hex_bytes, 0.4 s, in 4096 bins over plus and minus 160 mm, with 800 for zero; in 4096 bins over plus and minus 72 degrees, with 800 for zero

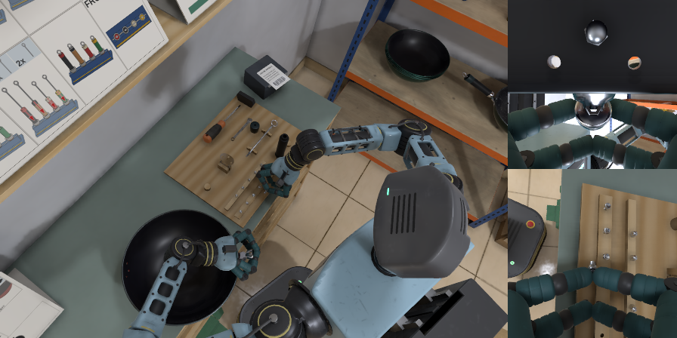R 133 1032 472, -43 88 -21, -81 -28 51, 0, tips 19 -7 109, 19 8 109, -19 6 110, -19 -7 113. L 100 973 253, 91 39 13, -14 0 99, 20, tips 19 18 108, 19 -18 108, -19 -4 107, -19 5 107. Base. Camera 1090, 8 88 46, 100 -9 0

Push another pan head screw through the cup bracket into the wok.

99876B8556F69DD818FFF800800800800800800800800800800800800800800800800800800F37800800800800800800800800800800800800800800800
